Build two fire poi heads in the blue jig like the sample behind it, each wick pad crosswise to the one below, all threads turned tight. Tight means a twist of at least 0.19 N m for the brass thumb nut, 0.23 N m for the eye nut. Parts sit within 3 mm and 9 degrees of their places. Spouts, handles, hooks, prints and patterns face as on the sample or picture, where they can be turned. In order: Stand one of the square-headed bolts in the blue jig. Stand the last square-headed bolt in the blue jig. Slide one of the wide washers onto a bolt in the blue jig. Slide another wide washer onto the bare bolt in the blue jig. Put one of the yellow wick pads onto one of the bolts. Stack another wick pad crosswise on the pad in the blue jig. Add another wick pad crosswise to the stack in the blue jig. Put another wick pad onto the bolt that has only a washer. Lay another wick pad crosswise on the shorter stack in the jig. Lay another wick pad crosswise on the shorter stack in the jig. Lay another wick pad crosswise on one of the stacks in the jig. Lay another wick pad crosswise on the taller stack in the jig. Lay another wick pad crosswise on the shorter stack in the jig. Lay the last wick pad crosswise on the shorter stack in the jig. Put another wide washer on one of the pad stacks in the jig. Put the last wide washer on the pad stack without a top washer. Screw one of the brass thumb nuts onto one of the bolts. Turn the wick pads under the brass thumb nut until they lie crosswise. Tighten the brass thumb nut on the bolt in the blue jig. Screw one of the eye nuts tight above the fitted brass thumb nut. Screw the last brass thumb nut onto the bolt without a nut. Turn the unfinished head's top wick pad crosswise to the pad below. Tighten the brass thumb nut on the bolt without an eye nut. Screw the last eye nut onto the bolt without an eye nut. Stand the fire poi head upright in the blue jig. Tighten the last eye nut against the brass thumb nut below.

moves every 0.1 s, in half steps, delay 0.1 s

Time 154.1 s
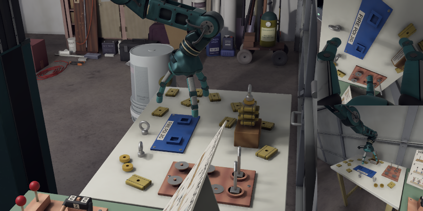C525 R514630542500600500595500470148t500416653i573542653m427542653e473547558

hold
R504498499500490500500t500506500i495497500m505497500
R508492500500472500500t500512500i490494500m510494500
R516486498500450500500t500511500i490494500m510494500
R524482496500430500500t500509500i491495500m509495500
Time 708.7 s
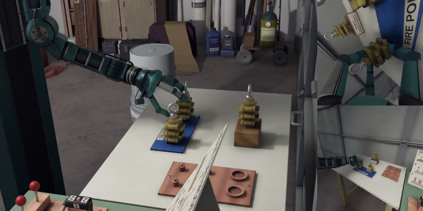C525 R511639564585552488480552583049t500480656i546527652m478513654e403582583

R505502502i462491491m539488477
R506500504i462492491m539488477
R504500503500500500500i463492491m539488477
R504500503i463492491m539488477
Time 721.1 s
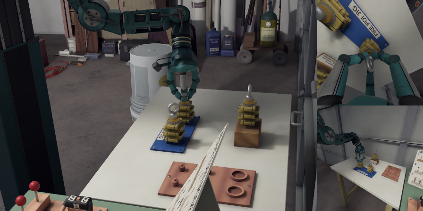C525 R512635564501600502503498600013t500487651i511506651m484509653e446571582

R498500496498542501500t500519489i478487483m529483480
R496500497498536501500i479488485m528484481
R497498499499528503500t500518490i480489486
R497498499499516503500m527484482
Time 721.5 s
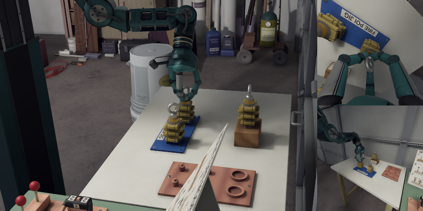C525 R512635564501600501530499596012t500486651i509505650m484509653e451568582

hold
Ri481489487m527484482
Ri482489487m526484482
Rt500514493i486492491m521488488
R499500498t500505498i495497497m507496497
R502500499t500499500i501500500m499500500
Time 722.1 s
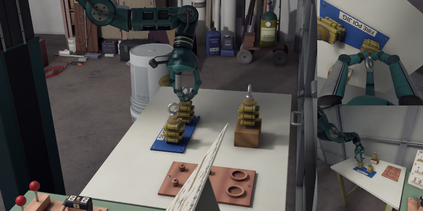C525 R512635564501600501533499594013t500486652i510506651m484509653e453567582

Rt500499500m499501500
R501500502500496500500t500498500i501501500m498501500
R501500502500490500500t500498500i502501500m498501500
R500500500500480500500t500494499i506504500m496503499
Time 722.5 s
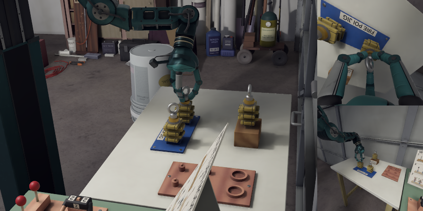C525 R513635564500600500533500594017t500484652i511507651m482510654e453567582

R500500500500460500500t500494500i508505501m497502499
R500500500500442500500i507504501m499501499
R500500500500434500500
R500500500500432500500
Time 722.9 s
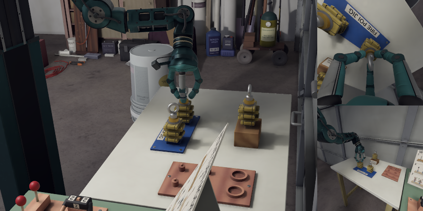C525 R513635564500600501506499600029t500478652i518511652m479512653e448570583

R500500500499432498500
R499500498499434498500
R499500498500442500500
R500498500500456500500
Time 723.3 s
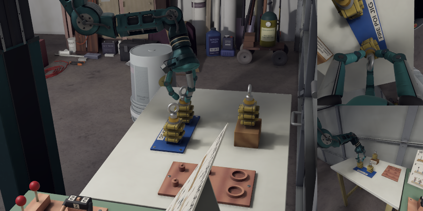C525 R513635564500600500458500591030t500477652i520512652m479512652e439575582

R500498500502474499500
R500500500
hold
hold
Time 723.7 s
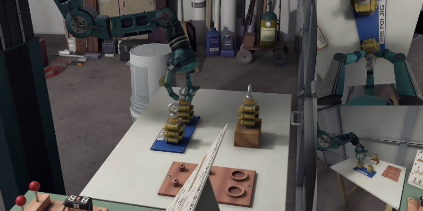C525 R513635564500600501439499580030t500477652i520512652m479512652e436576582

hold
hold
R498500501
hold
hold
R500500500
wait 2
Rt500504500i497498500m504498500
hold
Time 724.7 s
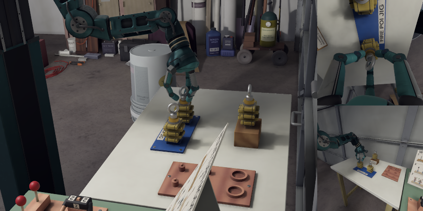C525 R512635564500600501440499580030t500477652i520512652m479512652e436576582

Rt500504500m504498500
Rt500504500i497498500m504497500
Rt500504500i497498500m504497500
Rt500504500i497498500m504497500
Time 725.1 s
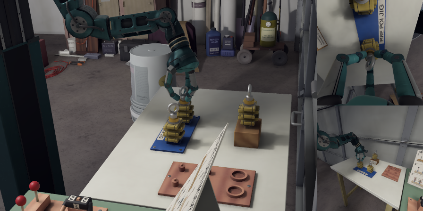C525 R512635564500600501440499580021t500482652i517510652m484510653e436576582

Rt500499500i497498500m505497500
Rt500501500i499500500m502499499
Rt500505497i494497497m507496496
Rt500510495i490494494m511494493
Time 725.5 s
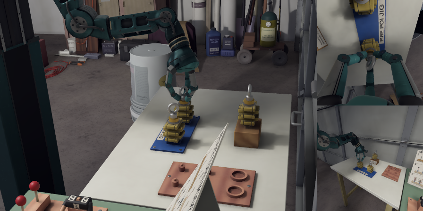C525 R513635564500600501440499580017t500483653i515509653m486508653e436576582

Rt500512495i487492493m514492492
Rt500510495m513492492
Ri487492492
hold
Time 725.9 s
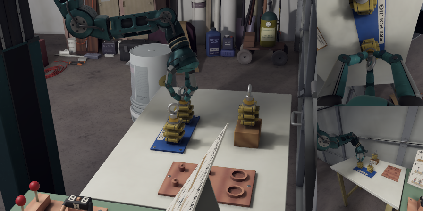C525 R512635564500600501440499580015t500485652i515509652m487508652e436576582

hold
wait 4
R502498499497508499500t500517491i477486485m522487485
R504498498497518499500t500526484i467480473m533481473
R504500498500524500500t500528481i465479469m535480469
